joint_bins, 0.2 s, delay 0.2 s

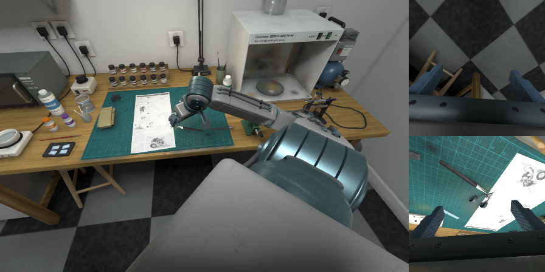R joints 2 58 132 41 -94 47, 480 -433 105, 48 -16 -86, 28 96 -3, 110. L joints 48 0 68 0 -115 0, 724 239 41, 0 0 -100, 0 100 0, 110. Torso joints 624. Camera 102 -64 583, 41 -52 -75, -79 -61 0

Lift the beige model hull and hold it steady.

131 123 128 124 123 127 255 128 128 128 128 128 128 255 128
